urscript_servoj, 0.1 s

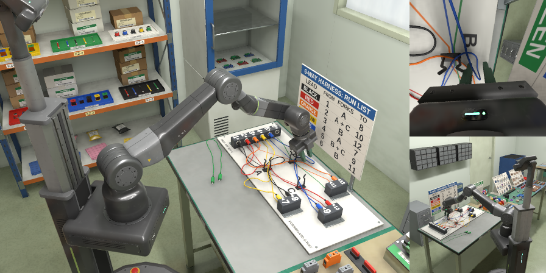R joints -44 74 42 -4 46 93, 671 478 38, 25 17 -95, 69 66 30, 24. Torso joints 503. Base. Camera 559 -887 1054, -19 80 -56, 98 21 -4
servoj([-0.7616, 1.2867, 0.7393, -0.0661, 0.8070, 1.6145])
rq_move(199)
set_torso([0.503])
set_base([0.000, 0.000, 0.0000])

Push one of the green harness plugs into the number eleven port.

servoj([-0.7604, 1.2797, 0.7394, -0.0598, 0.8226, 1.6094])
rq_move(178)
set_base([0.000, 0.000, 0.0003])
